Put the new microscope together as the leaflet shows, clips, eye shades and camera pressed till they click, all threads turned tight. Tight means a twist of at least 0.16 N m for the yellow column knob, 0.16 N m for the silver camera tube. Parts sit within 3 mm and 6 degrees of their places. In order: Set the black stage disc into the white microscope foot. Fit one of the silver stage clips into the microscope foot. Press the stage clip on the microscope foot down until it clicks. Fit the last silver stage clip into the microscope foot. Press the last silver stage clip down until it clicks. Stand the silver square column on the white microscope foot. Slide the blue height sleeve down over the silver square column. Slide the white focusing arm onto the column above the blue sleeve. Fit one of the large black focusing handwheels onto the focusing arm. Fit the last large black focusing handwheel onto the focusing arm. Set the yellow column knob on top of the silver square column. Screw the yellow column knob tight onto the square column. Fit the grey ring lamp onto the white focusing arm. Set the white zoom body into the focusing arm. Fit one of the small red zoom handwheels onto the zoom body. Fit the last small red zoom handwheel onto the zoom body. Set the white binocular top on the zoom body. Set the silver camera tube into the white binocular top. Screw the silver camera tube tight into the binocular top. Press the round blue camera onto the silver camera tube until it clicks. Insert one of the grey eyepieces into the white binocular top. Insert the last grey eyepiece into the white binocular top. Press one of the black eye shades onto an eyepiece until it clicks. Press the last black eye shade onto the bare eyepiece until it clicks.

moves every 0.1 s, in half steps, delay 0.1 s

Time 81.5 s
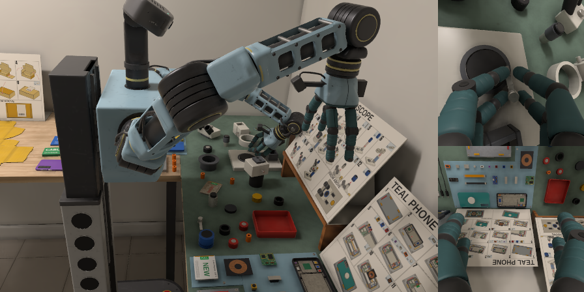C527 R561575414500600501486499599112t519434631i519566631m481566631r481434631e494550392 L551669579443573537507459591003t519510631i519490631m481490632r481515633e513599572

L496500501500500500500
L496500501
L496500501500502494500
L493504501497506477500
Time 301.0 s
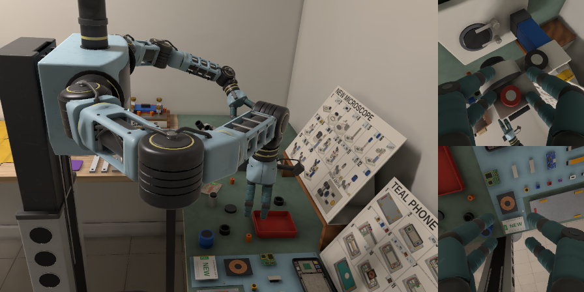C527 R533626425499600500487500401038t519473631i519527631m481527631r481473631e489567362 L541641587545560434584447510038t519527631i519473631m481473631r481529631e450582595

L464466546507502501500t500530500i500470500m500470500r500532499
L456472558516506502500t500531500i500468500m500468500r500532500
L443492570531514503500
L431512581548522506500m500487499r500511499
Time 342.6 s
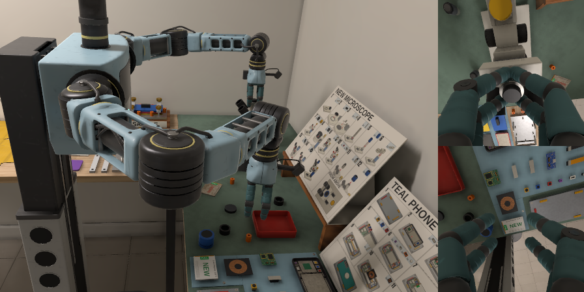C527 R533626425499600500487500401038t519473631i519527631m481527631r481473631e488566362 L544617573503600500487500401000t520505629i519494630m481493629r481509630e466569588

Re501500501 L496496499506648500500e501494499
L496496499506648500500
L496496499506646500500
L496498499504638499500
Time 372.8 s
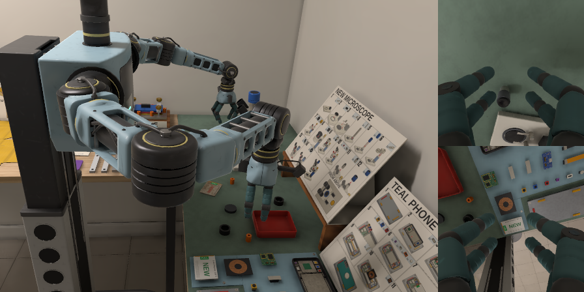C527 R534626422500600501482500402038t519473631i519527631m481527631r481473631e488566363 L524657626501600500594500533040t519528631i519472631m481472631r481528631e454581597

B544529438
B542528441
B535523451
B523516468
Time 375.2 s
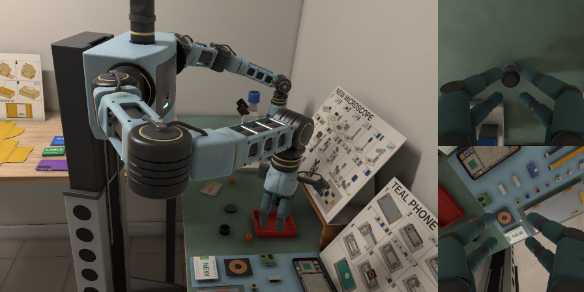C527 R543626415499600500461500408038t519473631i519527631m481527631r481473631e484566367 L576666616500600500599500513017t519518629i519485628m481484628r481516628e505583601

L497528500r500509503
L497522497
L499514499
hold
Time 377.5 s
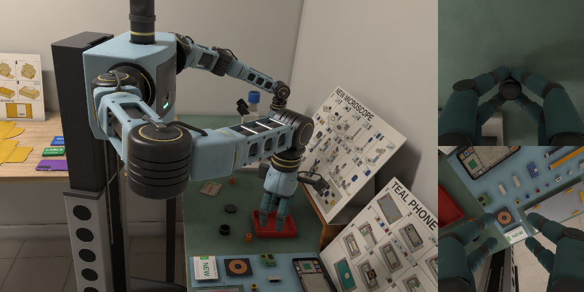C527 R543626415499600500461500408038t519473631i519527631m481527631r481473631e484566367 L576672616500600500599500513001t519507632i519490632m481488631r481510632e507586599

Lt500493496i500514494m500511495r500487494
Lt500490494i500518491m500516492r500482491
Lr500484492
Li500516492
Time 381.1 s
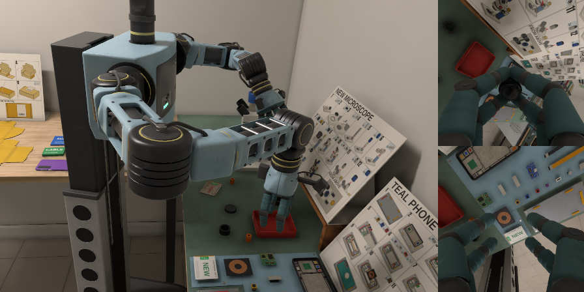C527 R543626415499600500461500408038t519473631i519527631m481527631r481473631e484566367 L556610490546577456556436447000t519505630i519493631m481491630r481506631e518580591

L476488445
hold
L492496491499502499500
hold
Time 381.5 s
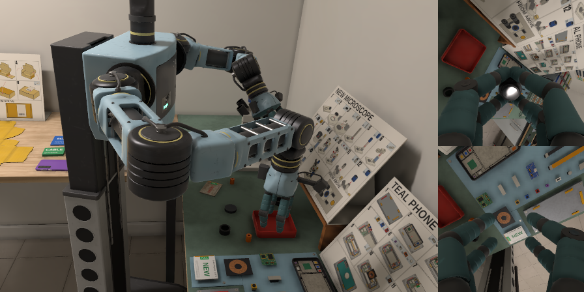C527 R543626415499600500462500408038t519473631i519527631m481527631r481473631e484566367 L552608481547575454553434446000t519505630i519493631m481491630r481506631e525581582

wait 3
L499500501
L500500503
hold
L499500504
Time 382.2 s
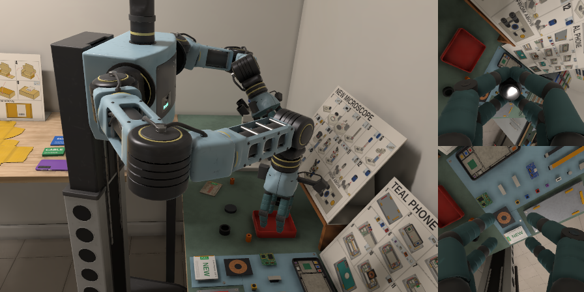C527 R543626415499600500461500408038t519473631i519527631m481527631r481473631e484566367 L552608481547575453552434446000t519505630i519493631m481491630r481506631e525581582

hold
hold
hold
B500500501
B499501509
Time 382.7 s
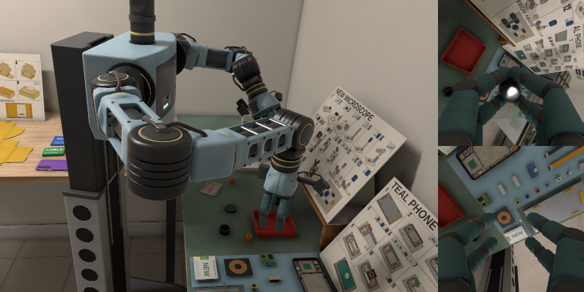C527 R543626415499600500461500408038t519473631i519527631m481527631r481473631e484566367 L552608481547575453552434446000t519505630i519493631m481491630r481506631e525581582

B496502524
B494502540
B492503554
B491504564
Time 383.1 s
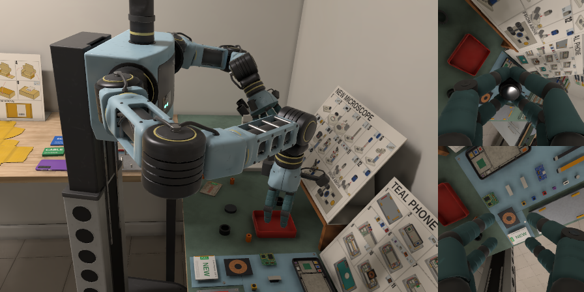C527 R546626422499600501467500405038t519473631i519527631m481527631r481473631e490566370 L552609489550575457556434450000t519505630i519493631m481491630r481506631e518581588

B490504570
B489504570
B490504565
B492503556
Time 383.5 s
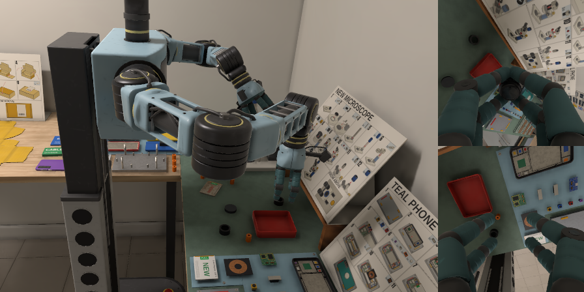C527 R553626446499600500487500401038t519473631i519527631m481527631r481473631e509566383 L545608512558575467564434462000t519505630i519493631m481491630r481506631e493581603

B494502543
B496502527
B498501513
B499501513
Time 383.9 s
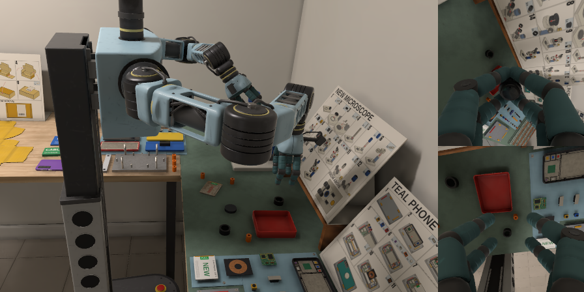C527 R555626462499600500500500400038t519473631i519527631m481527631r481473631e519566394 L539608527562575475569433470000t519505630i519493631m481491630r481506631e475581610

B497503525
B495505542
B494506556
B493507566
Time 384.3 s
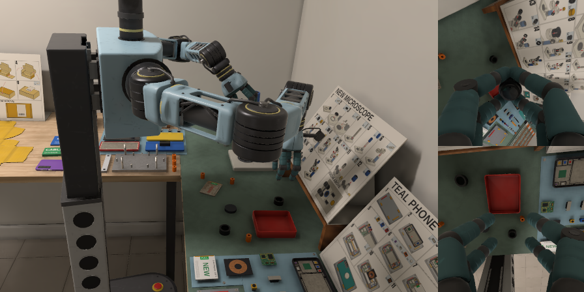C527 R556627470499600500507501400038t519473631i519527631m481527631r481473631e525566401 L535609534563575480571434475000t519505630i519493631m481491630r481506631e465581613

B492508570
B492508569
B493507563
B494506554
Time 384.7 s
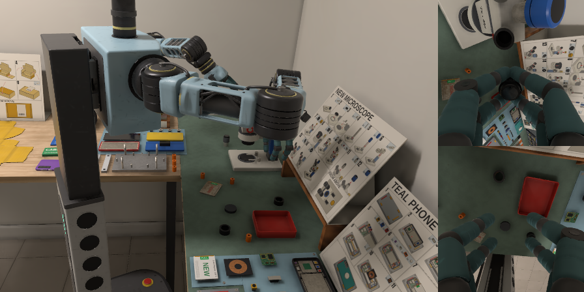C527 R553626498499600500526500404038t519473631i519527631m481527631r481473631e537566423 L520608556566575492574434490000t519505630i519493631m481491630r481506631e437581618

B495504540
B497502523
hold
hold
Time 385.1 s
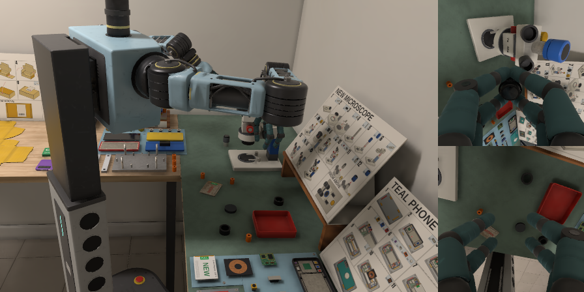C527 R549626513499600500538500407038t519473631i519527631m481527631r481473631e542566437 L509608567567575500575433499000t519505630i519493631m481491630r481506631e419581619

hold
hold
hold
L511492517
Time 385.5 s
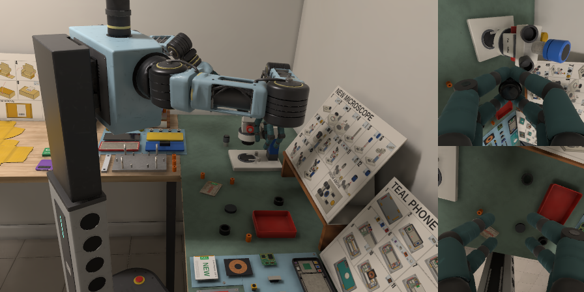C527 R550626513499600500538500408038t519473631i519527631m481527631r481473631e542566437 L510609567566575501575434499000t519505630i519493631m481491630r481506631e419581619

L528486531
L548482546
L555484547
L551498537
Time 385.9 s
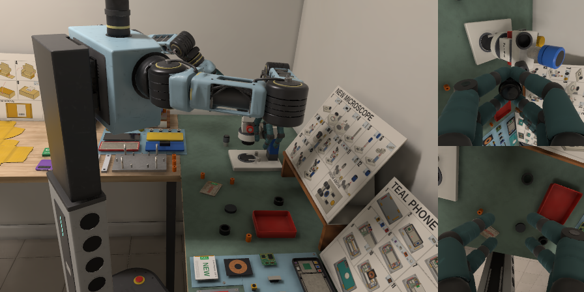C527 R550626513499600500538500407038t519473631i519527631m481527631r481473631e542566437 L513607570566575500575434499000t519505630i519493631m481491630r481506631e419580619

L542512523t499493497i500513494m500511495r500488494
L525516509t499492496i500514493m500512494r500487493
L511510503t499491495i500516492m500514493r500485492
hold
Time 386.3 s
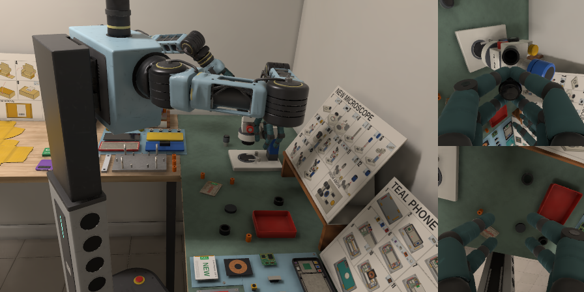C527 R550626513499600500538500408038t519473631i519527631m481527631r481473631e542566437 L521608575566575500575434499000t519505630i519493631m481491630r481505630e422581618

hold
Lr500486493
hold
L499500501
L499500507
L499500510
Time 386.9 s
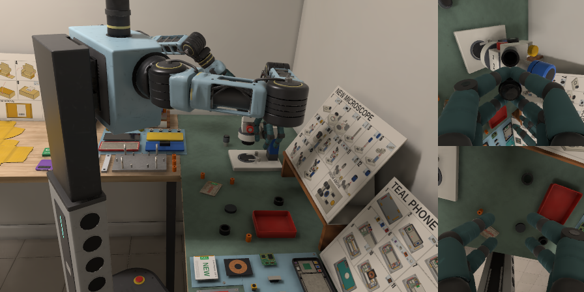C527 R550626513499600500538500407038t519473631i519527631m481527631r481473631e542566437 L521608576566575500575434499000t519505630i519493631m481491630r481505630e423581618

L497498514
L497498514
L498500516
L498500516
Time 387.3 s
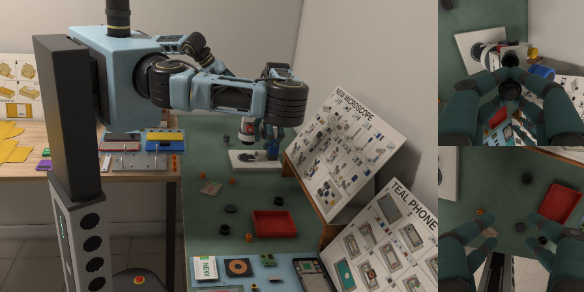C527 R550626513499600500538500408038t519473631i519527631m481527631r481473631e542566437 L522609578566575501575434499000t519505630i519493631m481491630r481505630e421581618

L498500516
L500502514
L501504513
L504506510
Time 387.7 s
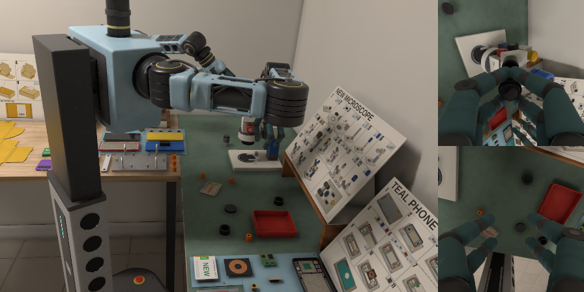C527 R550626513499600500538500407038t519473631i519527631m481527631r481473631e542566437 L522609580566575500575434499000t519505630i519493631m481491630r481505630e420581619

L506508506
L507510501
L507510499
L507510499
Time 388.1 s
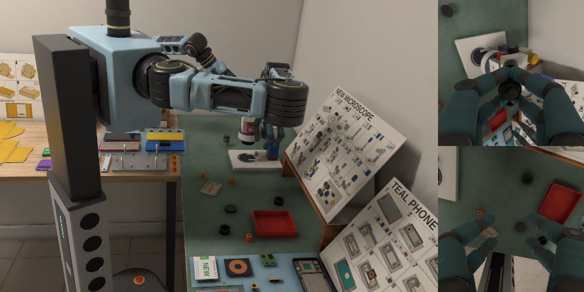C527 R550626513499600500538500407038t519473631i519527631m481527631r481473631e542566437 L523610581566575500575434499000t519505630i519493631m481491630r481505630e420582618

L507508499
L507508499
L507508499t499492497i500514494m500512495r500488494
L507510499t499494497i500511495m500509496r500491495
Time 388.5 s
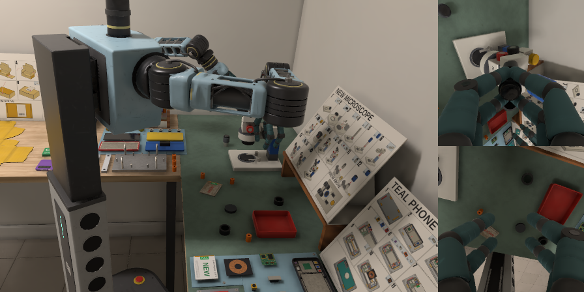C527 R550626513499600500538500408038t519473631i519527631m481527631r481473631e542566437 L524612581566575500575434499000t519505630i519493631m481491630r481505630e422582618

L506508500
L506508500t499494497
L506508500
L507510499
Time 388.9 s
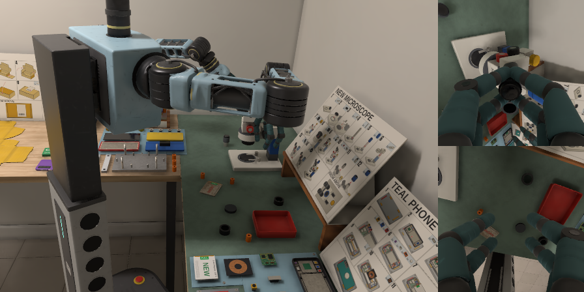C527 R550626513499600500538500407038t519473631i519527631m481527631r481473631e542566437 L526614581566575500575434499000t519505630i519493631m481491630r481506630e423583618

L507510499
L506508500
hold
hold
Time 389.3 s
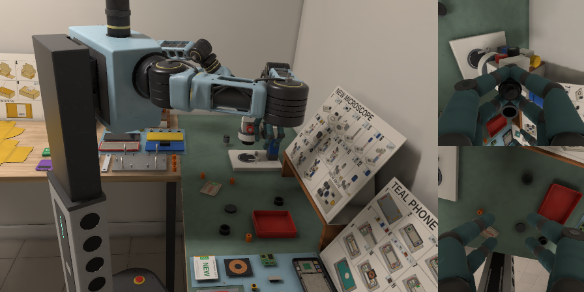C527 R550626513499600500538500407038t519473631i519527631m481527631r481473631e542566437 L527615581566575500575434499000t519505630i519493631m481491630r481506630e424584617

L499500499
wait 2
L497500497499496499500
L496500496499492499500
L494500491499488499500
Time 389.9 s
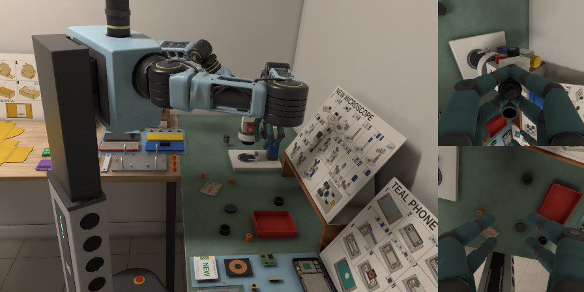C527 R550626513499600500538500407038t519473631i519527631m481527631r481473631e542566437 L528615581567575501575433499000t519505630i519493631m481491630r481506630e424584617

L494498491500486500500
L493498490500484500500
L494498491500484500500t499493497i500513494m500511495r500488495
L494500489500486500500t499491496i500514493m500512494r500487494
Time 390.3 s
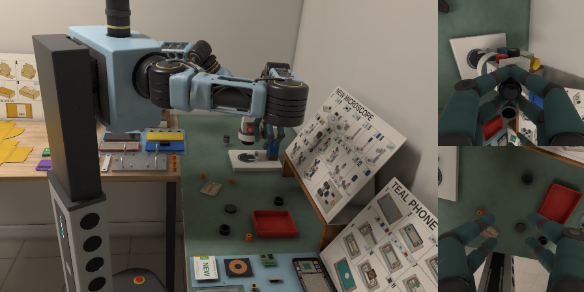C527 R550626513499600500538500408038t519473631i519527631m481527631r481473631e542566437 L527616580567574505574433505000t519505630i519493631m481491630r481506630e425585616

L494500489500486500500i500515492m500513494r500486493
Li500516492m500514494r500486493
hold
hold
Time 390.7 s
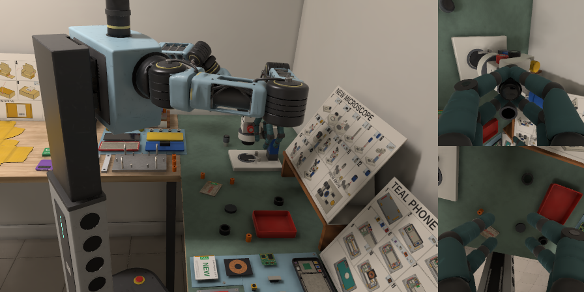C527 R550626513499600500538500408038t519473631i519527631m481527631r481473631e542566437 L527616579566574510574433511000t519505630i519493631m481492630r481505630e427585616

hold
L497498497500496500500
L497498494500494500500
L496498493500492500500
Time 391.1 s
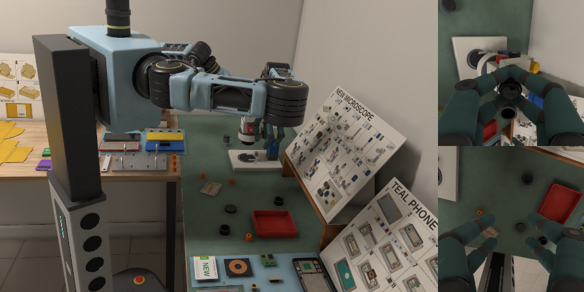C527 R550626513499600500538500407038t519473631i519527631m481527631r481473631e542566437 L526616579566574511573433512000t519505630i519493631m481492630r481505630e427586615

L496500493500492500500e511494497
hold
L497500497500496500500
hold
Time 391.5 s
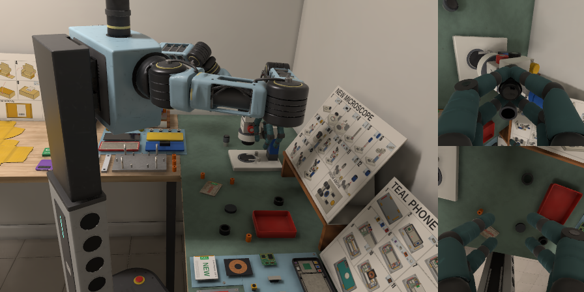C527 R550626513499600500538500408038t519473631i519527631m481527631r481473631e542566437 L526616578565574514573433515000t519505630i519493631m481492630r481505630e428585615

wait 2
Li500515493m500513494
Lt499496497i500509495m500508496r500492495
Lt499505499i500498498m500498499r500503499
Lt499511501i500490500m500492501r500511501
Lt499512501i500489501m500491501r500511501
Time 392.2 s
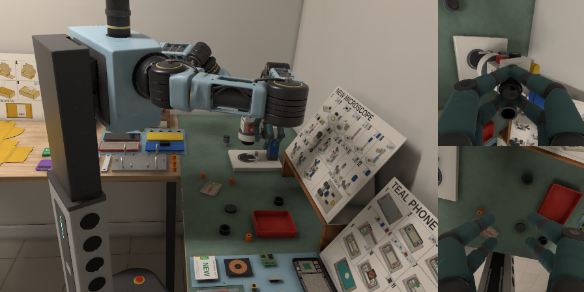C527 R550626513499600500538500407038t519473631i519527631m481527631r481473631e542566437 L526616578565575514573433516000t519507630i519493630m481491630r481507630e429585615

Lt499511502i500489502m500491502r500512502
Lt500505501i500493501m500495501r500506501
Lt500501500i500498500m500498500r500502500
Lt500498500r500499500
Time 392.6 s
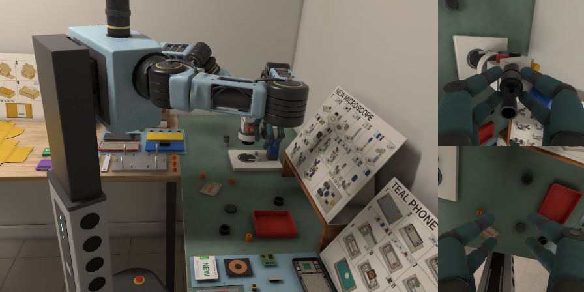C527 R550626513499600500538500407038t519473631i519527631m481527631r481473631e542566437 L526616578565575514573433516020t518518631i519482631m481482631r481518631e429585615

Li500502500m500501500
hold
Li500501500
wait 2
L482482498t500507500i500493500m500493500r500507500
L466464497
L450454507499500501500
L442458524499498507500
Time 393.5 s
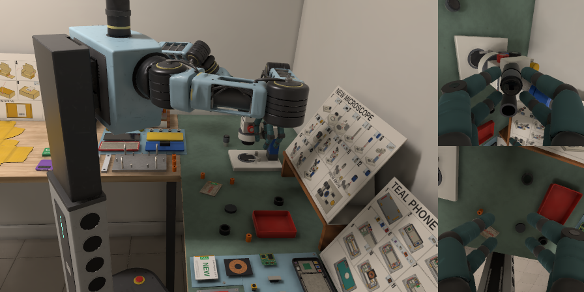C527 R550626513499600500538500408038t519473631i519527631m481527631r481473631e542566437 L524614578565574514573433516026t518522631i519479631m481479631r481521631e428584616

L439478560494496517500
L441506594490494530500
L455542614486492539500
L474576616483490551500
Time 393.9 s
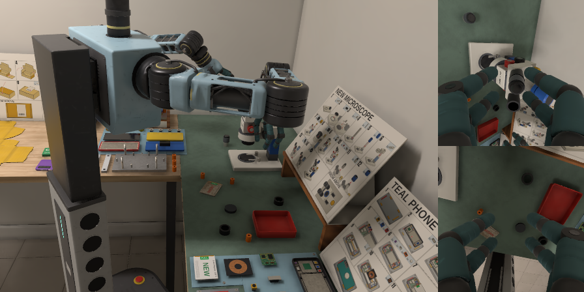C527 R550626513499600500538500407038t519473631i519527631m481527631r481473631e542566437 L515610585560579513577439518032t518524631i519476631m481476631r481524631e419581619

L499608596483488556500
L523630572483486559500
L542644548484484558500
L551648534487484555500
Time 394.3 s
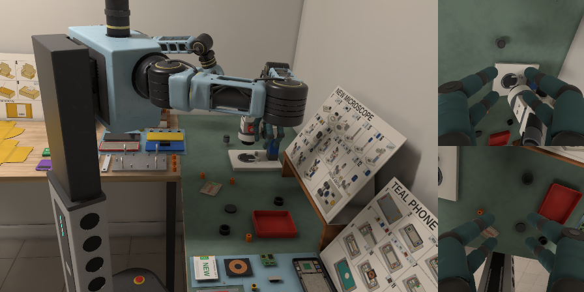C527 R549626513499600500538500407038t519473631i519527631m481527631r481473631e542566437 L513625602534594507590466528032t518524631i519476631m481476631r481524631e421582618

L549638524490488547500
L542622517494490537500
L528600512498494524500
L514578506
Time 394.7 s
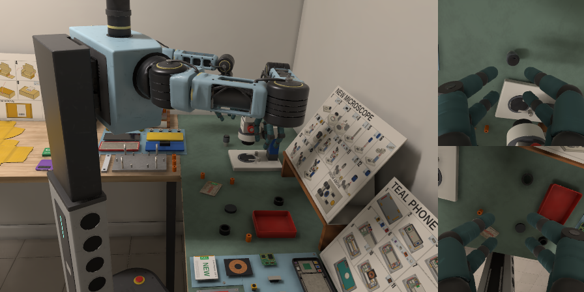C527 R550626513499600500538500408038t519473631i519527631m481527631r481473631e542566437 L521648607506600500593495537032t518524631i519476631m481476631r481524631e440587609

L504550501
hold
hold
hold
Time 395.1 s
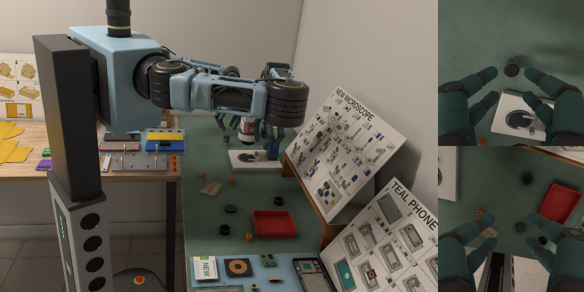C527 R550626513499600500538500408038t519473631i519527631m481527631r481473631e542566437 L523658608500600500592500538032t518524631i519476631m481476631r481524631e447590603

hold
hold
L497520500
L499540501
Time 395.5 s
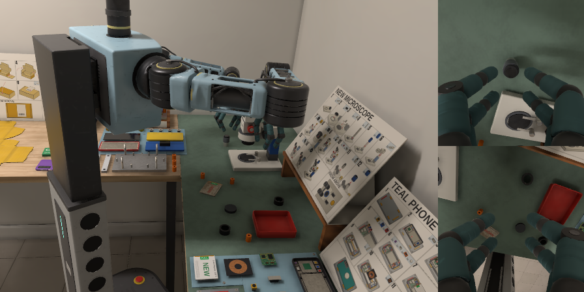C527 R550626513499600500538500407038t519473631i519527631m481527631r481473631e542566437 L523658608500600500593500538032t518524631i519476631m481476631r481524631e447590603

L499554501
L497554500
L497548500
L496540499500500500500
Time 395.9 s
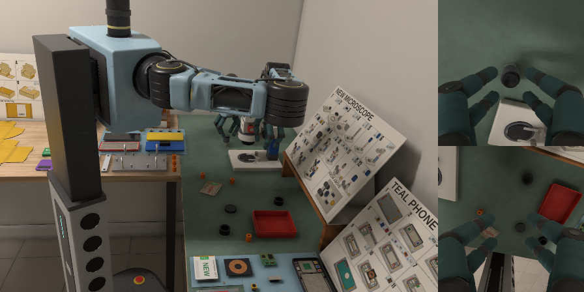C527 R550626513499600500538500407038t519473631i519527631m481527631r481473631e542566437 L523666608500600500592500538032t518524631i519476631m481476631r481524631e448593601

L497530500
L497522500
hold
L497506500
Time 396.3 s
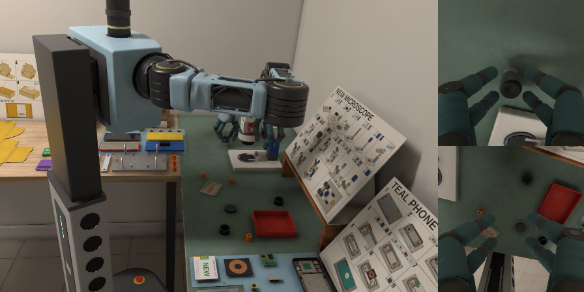C527 R550626513499600500538500408038t519473631i519527631m481527631r481473631e542566437 L523671608500600500593500538032t518524631i519476631m481476631r481524631e449595598

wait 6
L496498499
hold
hold
hold
Lt500494500i500505500m500505500r500495500
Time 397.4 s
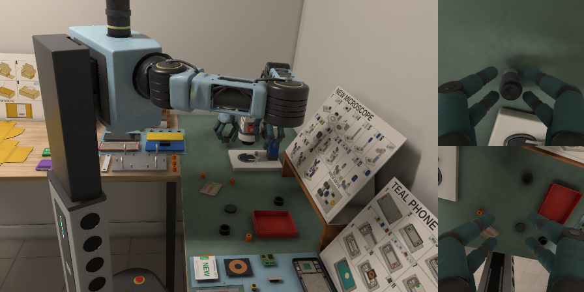C527 R550626513499600500538500407038t519473631i519527631m481527631r481473631e542566437 L523672608500600500592500538032t518524631i519476631m481476631r481524631e449595598

hold
Lt500494500i500505500m500505500r500495500
Lt500494500i500505500m500505500r500495500
Lt500494500i500505500m500505500r500495500
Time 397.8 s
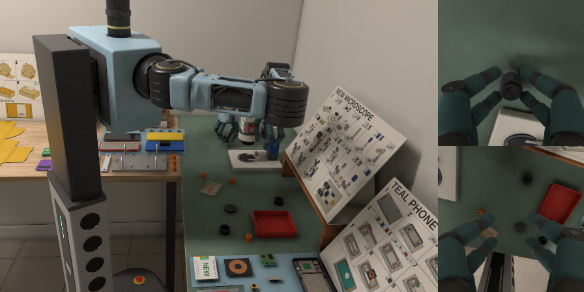C527 R550626513499600500538500407038t519473631i519527631m481527631r481473631e542566437 L523672608500600500592500538021t518518631i519481631m481481631r481519631e449595598

Lt500494500i500505500m500505500r500495500
Lt500494500i500505500m500505500r500495500
Lt500494500i500505500m500505500r500495500
Lt500494500i500505500m500505500r500495500
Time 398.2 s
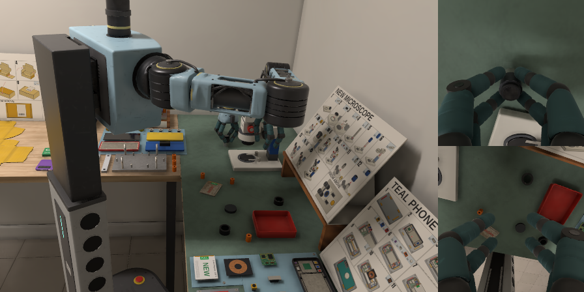C527 R550626513499600500538500407038t519473631i519527631m481527631r481473631e542566437 L523672608500600500592500538009t518511632i519486631m481486631r481514631e449595598

Lt500494500i500505500m500505500r500495500
Lt500500499i500505500m500500499r500495500
Li500506500m500499500r500495500
Lt500497499i500503499m500503499r500498499
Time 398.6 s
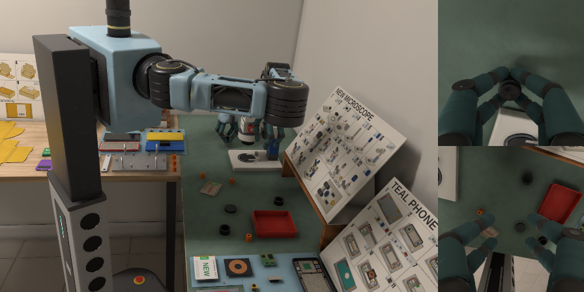C527 R550626513499600500538500407038t519473631i519527631m481527631r481473631e542566437 L523672608500600500592500538001t518508632i519490632m481488631r481509631e449595598

Lt500491498i500507497m500510497r500494497
Lt500487496i500512494m500516494r500488494
Lt500487494i500516491m500518492r500484492
hold
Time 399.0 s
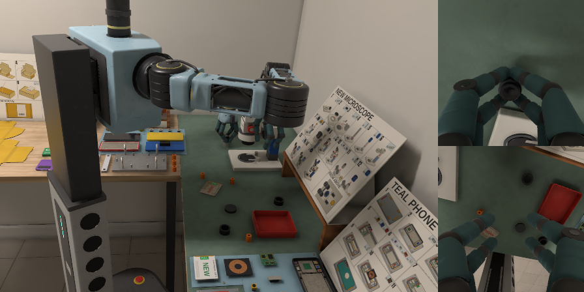C527 R550626513499600500538500407038t519473631i519527631m481527631r481473631e542566437 L523672608500600500592500538000t519504631i519491632m481492631r481507631e449595598

Li500517491m500516492
hold
hold
L494474500
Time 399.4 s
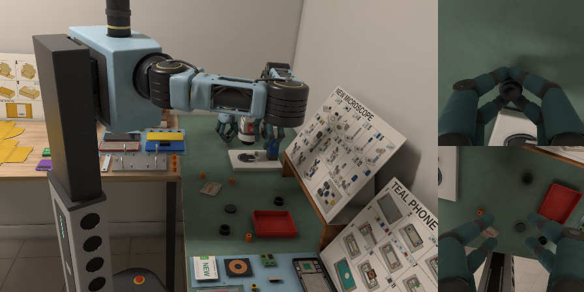C527 R550626513499600500538500408038t519473631i519527631m481527631r481473631e542566437 L523672608500600500592500538000t520503631i519492631m481494630r481506630e449595598

L494450497
L487426484500502494500
L475416466500504489500
L458402443502508479500
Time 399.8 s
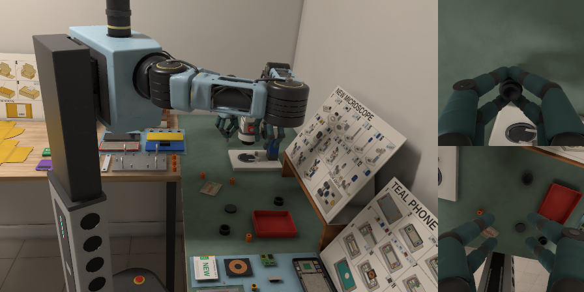C527 R550626513499600500538500407038t519473631i519527631m481527631r481473631e542566437 L522665607501600500593499538000t520503631i519492631m481494630r481506630e447594601

L444392423503512469500
L437382408505514462500
L440380399506518455500
L454378394507518453500
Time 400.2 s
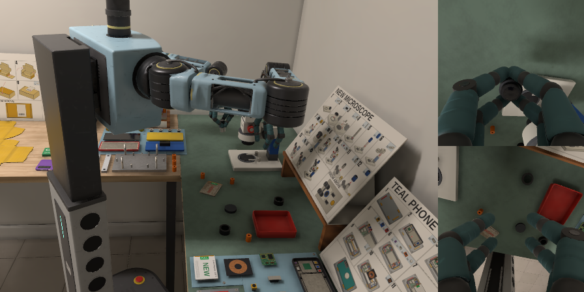C527 R550626513499600500538500407038t519473631i519527631m481527631r481473631e542566437 L515647595519598503593481532000t520503630i519492631m481494630r481506630e432590612

L474376391509520452500
L495376390510518451500
L512378390512518452500
L525382391512516455500
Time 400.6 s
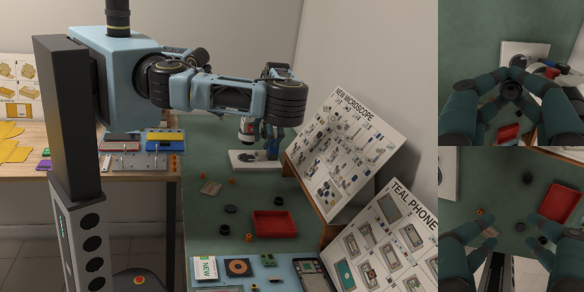C527 R550626513499600500538500407038t519473631i519527631m481527631r481473631e542566437 L512628579545589506587455520000t520503630i519492631m481494630r481506630e423587616

L531388394512514460500
L532402407509512469500e568476478
L532422424506508477500e565478475
L532458449503506486500e547484482
